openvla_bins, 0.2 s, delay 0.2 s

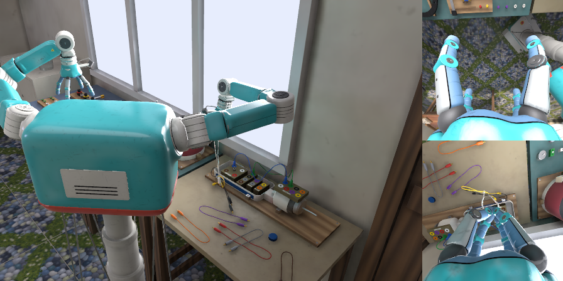R 27 -26 1507, -20 90 40, 25 -35 90, 0, tips 0 -6 124, 3 0 126, 0 8 124, -3 0 122. L -566 -199 1465, -1 86 51, 100 4 -4, 126, tips 0 73 123, 73 0 123, 0 -73 123, -73 0 123. Base. Camera 1046, 2 -86 -50

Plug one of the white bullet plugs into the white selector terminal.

128 128 128 128 128 128 0 128 128 128 128 128 128 128 128 128 128 128 128 128 128 128 128 128 128 255 128 128 128 128 128 128 128 128 128 128 128 128 128 128 128
